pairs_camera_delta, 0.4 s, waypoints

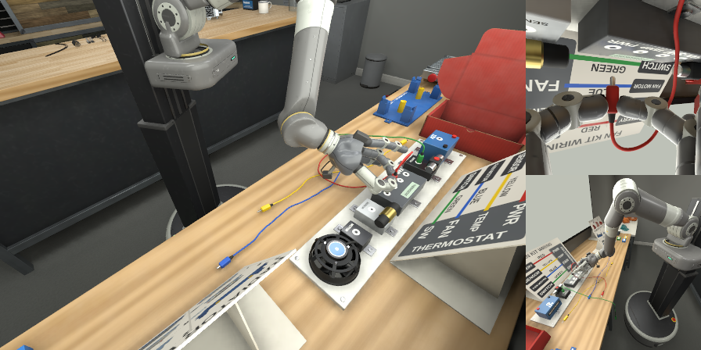R 331 7 616, 88 46 3, 32 -66 68, 7, tips 0 -17 157, 30 101 174, 0 13 160, -30 94 177. Base. Camera 1356, -5 -74 -67

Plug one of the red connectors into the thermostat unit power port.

position x=+1 y=+7 z=+7 rotation rx=+0.0 ry=-0.1 rz=+0.0 grip=-7 thumb thumb_x=+0 thumb_y=+7 thumb_z=-4 index index_x=+0 index_y=+7 index_z=-4 middle middle_x=+0 middle_y=-12 middle_z=-7 ring ring_x=+0 ring_y=+2 ring_z=-1 | base forward=+0 left=+0 turn_left=+0.0
